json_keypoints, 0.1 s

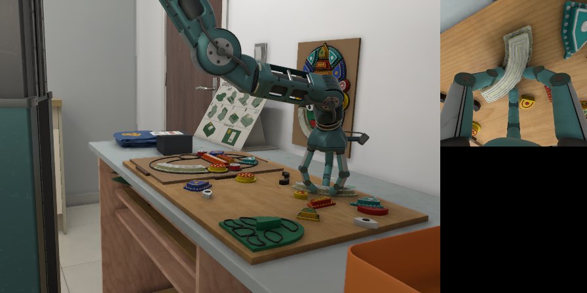R 561 41 35, 0 0 -100, -63 -78 0, 36, tips 0 -26 152, 22 13 152, -23 14 152. Base. Camera 67 -801 302, 25 95 -18, 97 -25 3
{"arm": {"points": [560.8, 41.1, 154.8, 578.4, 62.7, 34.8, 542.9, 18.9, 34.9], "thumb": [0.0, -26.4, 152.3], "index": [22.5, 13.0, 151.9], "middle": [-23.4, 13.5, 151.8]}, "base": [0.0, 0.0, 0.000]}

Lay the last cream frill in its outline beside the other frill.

{"arm": {"points": [560.8, 40.9, 154.5, 573.3, 56.4, 34.5, 547.8, 25.0, 34.6], "thumb": [0.0, -19.1, 150.1], "index": [15.0, 7.7, 148.6], "middle": [-16.0, 7.3, 148.6]}, "base": [-0.1, 0.0, 0.000]}
